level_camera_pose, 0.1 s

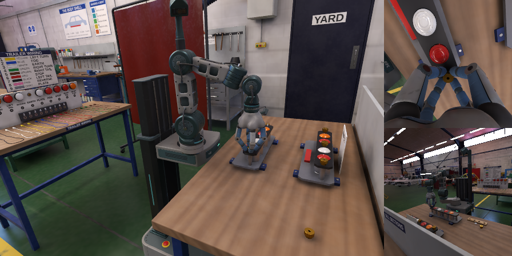R 218 418 848, 0 100 0, -11 0 -99, 18, tips 0 -18 158, 19 0 157, 0 19 157, -19 0 157. Base. Camera 524, -2 35 94, 100 7 0
R554604462500600500489500401018t500500500i500500500m500500500r500500500 B500500500

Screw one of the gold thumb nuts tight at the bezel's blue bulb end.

R554604462500600501442500418003t500517492i478499488m500480489r522499488
